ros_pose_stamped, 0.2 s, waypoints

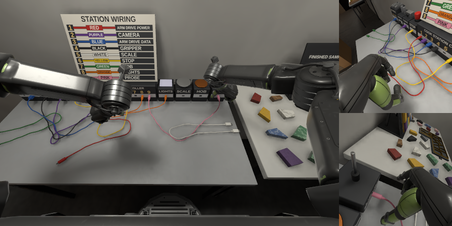R 606 -281 914, 26 -1 -97, -5 -100 0, 67, tips 15 -8 124, 15 103 124, 6 44 74, -10 41 66, -21 39 59. L 424 220 998, 30 -5 -95, -13 -99 2, 11, tips 18 -28 106, 18 -66 107, 6 -43 74, -10 -41 66, -22 -39 60. Base. Head 0 51. Camera 100 0 1414, 62 0 -78, 0 -100 0
right_pose: {position: {x: 0.6055, y: -0.2812, z: 0.9141}, orientation: {x: 0.991, y: -0.025, z: 0.129, w: 0.004}}
right_gripper: {position: 0.0666}
right_thumb: {thumb_x: 0.0153, thumb_y: -0.0081, thumb_z: 0.1241}
right_index: {index_x: 0.0153, index_y: 0.1034, index_z: 0.1245}
right_middle: {middle_x: 0.0060, middle_y: 0.0436, middle_z: 0.0740}
right_ring: {ring_x: -0.0099, ring_y: 0.0406, ring_z: 0.0657}
right_little: {little_x: -0.0209, little_y: 0.0393, little_z: 0.0594}
left_pose: {position: {x: 0.4239, y: 0.2200, z: 0.9979}, orientation: {x: 0.986, y: -0.062, z: 0.151, w: 0.018}}
left_gripper: {position: 0.0114}
left_thumb: {thumb_x: 0.0176, thumb_y: -0.0282, thumb_z: 0.1064}
left_index: {index_x: 0.0177, index_y: -0.0660, index_z: 0.1072}
left_middle: {middle_x: 0.0062, middle_y: -0.0431, middle_z: 0.0740}
left_ring: {ring_x: -0.0100, ring_y: -0.0407, ring_z: 0.0660}
left_little: {little_x: -0.0216, little_y: -0.0389, little_z: 0.0595}
base: {forward: 0.0000, left: 0.0000, turn_left: 0.000}
head: {pan: 0.002, tilt: 0.897}

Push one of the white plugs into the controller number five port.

right_pose: {position: {x: 0.5995, y: -0.2812, z: 0.9121}, orientation: {x: 0.988, y: -0.077, z: 0.133, w: 0.010}}
right_gripper: {position: 0.0481}
right_thumb: {thumb_x: 0.0153, thumb_y: 0.0058, thumb_z: 0.1245}
right_index: {index_x: 0.0153, index_y: 0.0908, index_z: 0.1256}
right_middle: {middle_x: 0.0058, middle_y: 0.0431, middle_z: 0.0735}
right_ring: {ring_x: -0.0099, ring_y: 0.0407, ring_z: 0.0648}
right_little: {little_x: -0.0213, little_y: 0.0393, little_z: 0.0588}
left_pose: {position: {x: 0.4242, y: 0.2203, z: 0.9976}, orientation: {x: 0.987, y: -0.055, z: 0.151, w: 0.017}}
left_gripper: {position: 0.0119}
left_thumb: {thumb_x: 0.0175, thumb_y: -0.0282, thumb_z: 0.1062}
left_index: {index_x: 0.0175, index_y: -0.0657, index_z: 0.1071}
left_middle: {middle_x: 0.0062, middle_y: -0.0432, middle_z: 0.0741}
left_ring: {ring_x: -0.0100, ring_y: -0.0407, ring_z: 0.0657}
left_little: {little_x: -0.0211, little_y: -0.0389, little_z: 0.0586}
base: {forward: 0.0001, left: 0.0000, turn_left: 0.000}
